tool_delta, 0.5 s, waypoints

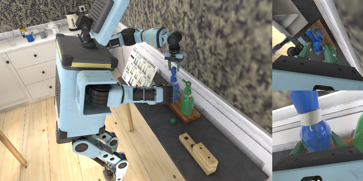R 185 831 1066, 91 14 39, 39 0 -92, 83. L 178 659 1064, 0 100 2, 91 1 -42, 44. Base. Camera 941, -7 61 79, 99 11 0

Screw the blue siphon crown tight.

R500501500500500500490 L499500500500500472456 B500500500
